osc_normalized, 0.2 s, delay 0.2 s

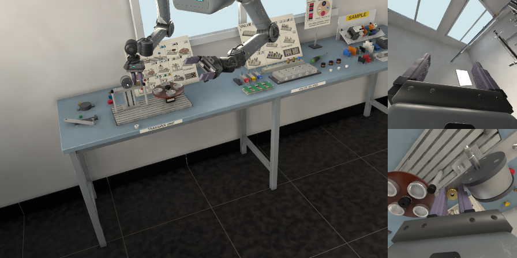R 281 -279 978, 0 0 -100, 51 -86 0, 26. L 423 290 1243, 96 -6 28, 18 90 -40, 94. Base. Camera 1477 1243 1871, -61 -58 -55, -64 76 -9

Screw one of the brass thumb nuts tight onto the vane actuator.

[0.000, 0.000, 0.000, 0.000, -0.006, -0.006, 0.24, 0.000, 0.000, 0.000, 0.000, 0.000, 0.000, -1.00, 0.000, 0.000, 0.000]
